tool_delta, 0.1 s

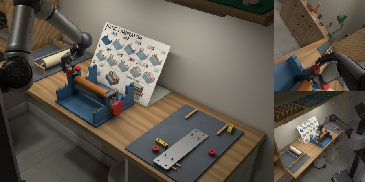R -295 778 1376, 1 100 0, -84 0 55, 30, tips 13 18 104, 20 61 105, 5 61 106, -8 34 54. Base. Camera 1779, 1 54 84, 100 -2 0

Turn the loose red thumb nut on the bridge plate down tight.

R501499501500501427499t500500500m500499500r500500500 B500500500
